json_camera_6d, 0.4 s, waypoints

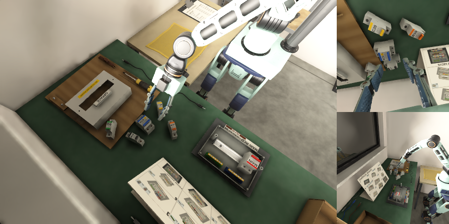R -55 -6 652, -38 69 62, 80 58 -16, 58. Base. Camera 755, 6 -42 -91
{"arm": {"position": [-0.055, -0.006, 0.652], "rotation": [0.470, -0.432, 0.769, 0.798, 0.581, -0.162], "gripper": 0.058}, "base": [0.000, 0.000, 0.000]}

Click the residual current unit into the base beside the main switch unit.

{"arm": {"position": [-0.080, -0.008, 0.693], "rotation": [0.547, -0.365, 0.753, 0.748, 0.617, -0.244], "gripper": 0.058}, "base": [0.000, 0.000, 0.000]}
